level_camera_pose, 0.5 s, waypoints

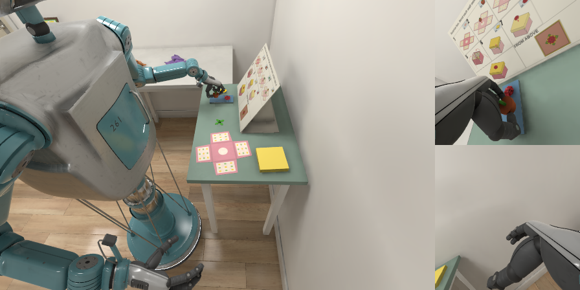R -115 569 129, 64 42 65, 71 0 -70, 85, tips 15 -3 124, 21 97 125, 4 97 125. L -49 670 967, 0 100 0, -92 0 -39, 16, tips 17 -25 106, 17 -68 108, 6 -45 63. Base. Camera 715, -4 75 66, 100 6 0
R471642282564542565571500430085t500500500i500500500m500500500 L488668492500600500408500461016t500500500i500500500m500500500 B500500500

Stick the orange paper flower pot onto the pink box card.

Rm500499500 L492668446500600500400500508001t500497499i501505498
